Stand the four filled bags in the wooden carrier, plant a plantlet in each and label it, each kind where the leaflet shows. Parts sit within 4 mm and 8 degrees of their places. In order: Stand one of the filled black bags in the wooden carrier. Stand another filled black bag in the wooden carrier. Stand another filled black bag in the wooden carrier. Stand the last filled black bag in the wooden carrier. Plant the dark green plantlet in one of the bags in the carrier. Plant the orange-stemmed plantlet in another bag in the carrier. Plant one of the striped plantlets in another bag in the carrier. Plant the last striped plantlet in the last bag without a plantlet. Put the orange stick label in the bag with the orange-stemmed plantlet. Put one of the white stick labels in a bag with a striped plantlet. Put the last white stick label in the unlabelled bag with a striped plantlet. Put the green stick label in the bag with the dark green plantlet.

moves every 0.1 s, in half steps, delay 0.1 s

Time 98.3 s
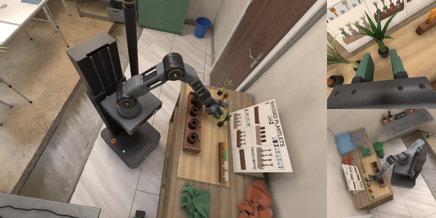C561 R621715358571553454445500416036e527627374

hold
R515512490
R530522480
R539530475
R537528476500500500471
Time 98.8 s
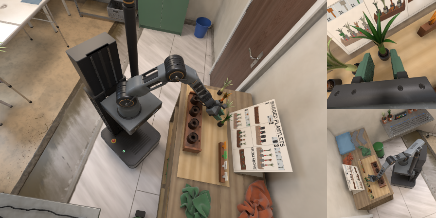C561 R625719355571553454445500416036e531632373

R532524479
R525520484
R513510491
hold
hold
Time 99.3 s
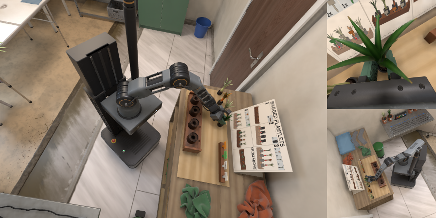C561 R631724351571553454445500416018e535638371

R500500500
hold
hold
R500480500
R499458498
R493440497
